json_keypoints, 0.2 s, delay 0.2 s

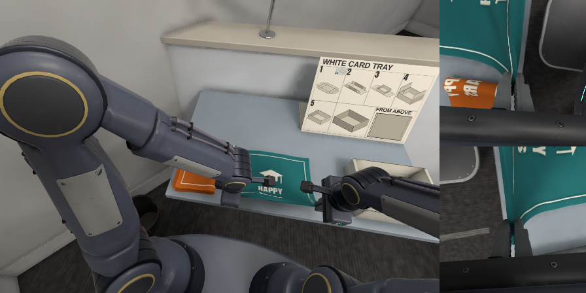R 302 -236 106, 18 0 -98, 98 1 18, 4. L 299 22 106, 18 0 -98, -98 0 -18, 4. Base. Camera 43 12 694, 58 11 -81, 18 -98 0
{"right": {"points": [279.7, -236.8, 224.3, 289.9, -236.4, 104.1, 313.8, -236.2, 108.6]}, "left": {"points": [277.6, 21.5, 223.6, 287.4, 21.9, 103.4, 311.2, 22.0, 107.7]}, "base": [0.0, 0.0, 0.000]}

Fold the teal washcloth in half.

{"right": {"points": [277.7, -237.0, 221.9, 288.8, -236.7, 102.0, 308.5, -236.5, 105.5]}, "left": {"points": [275.8, 22.1, 221.7, 286.3, 21.8, 101.7, 306.0, 21.9, 105.1]}, "base": [0.0, 0.1, 0.000]}
